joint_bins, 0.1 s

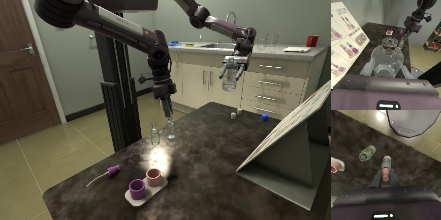R joints 42 43 -92 104 -50 -51 -66, 335 -144 111, 19 -4 -98, -30 95 -10, 21. L joints 28 33 -30 52 -81 16 -15, 471 154 196, 0 -88 -47, -100 1 -1, 63. Torso joints 930. Base. Camera 727 -697 436, -54 73 -42, 82 57 -6

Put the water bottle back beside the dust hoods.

128 128 128 127 128 128 127 29 128 128 128 128 128 128 128 124 128 128 128 128
